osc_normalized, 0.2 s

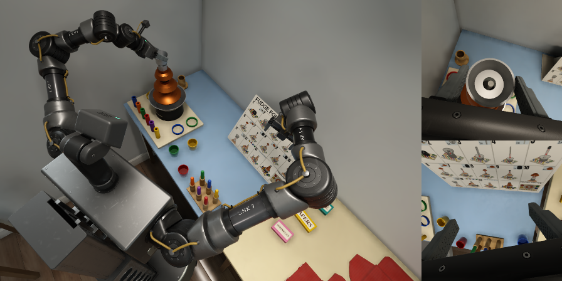R 605 -299 1089, 17 16 -97, -3 -98 -17, 110. L 625 354 1152, 68 -18 -71, -26 -97 0, 70. Base. Camera -6 -375 1867, 46 30 -83, 60 -80 4

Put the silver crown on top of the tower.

[0.000, 0.000, 0.000, 0.000, 0.000, 0.000, -1.00, 0.001, -0.001, -0.013, 0.000, 0.000, 0.000, 0.23, 0.000, 0.000, 0.000]
